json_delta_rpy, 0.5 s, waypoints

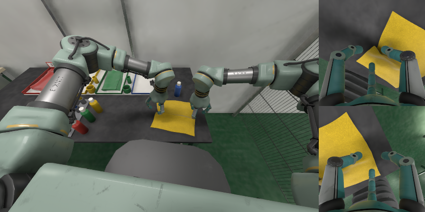R 468 -152 888, 1 -14 -99, -82 -57 7, 52, tips 0 -35 146, 29 17 146, -30 17 146. L 466 78 888, -1 14 -99, 90 -42 -7, 51, tips 0 34 147, 29 -16 147, -29 -17 147. Base. Head 8 52. Camera 101 10 1384, 61 9 -79, 14 -99 0

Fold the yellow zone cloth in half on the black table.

{"right": {"position": {"x": -2.0, "y": -0.5, "z": 1.1}, "rotation": {"roll": 0.0, "pitch": 0.1, "yaw": -0.3}, "grip": 0.44, "thumb": {"thumb_x": 0.0, "thumb_y": -4.9, "thumb_z": 0.0}, "index": {"index_x": 4.5, "index_y": 2.5, "index_z": 0.0}, "middle": {"middle_x": -4.2, "middle_y": 2.4, "middle_z": 0.0}}, "left": {"position": {"x": 1.9, "y": -1.6, "z": 1.3}, "rotation": {"roll": -0.2, "pitch": 0.0, "yaw": -0.2}, "grip": 0.43, "thumb": {"thumb_x": 0.0, "thumb_y": 4.1, "thumb_z": 0.1}, "index": {"index_x": 4.5, "index_y": -3.0, "index_z": 0.0}, "middle": {"middle_x": -3.9, "middle_y": -2.2, "middle_z": 0.1}}, "base": {"forward": 0.0, "left": -0.1, "turn_left": 0.0}}
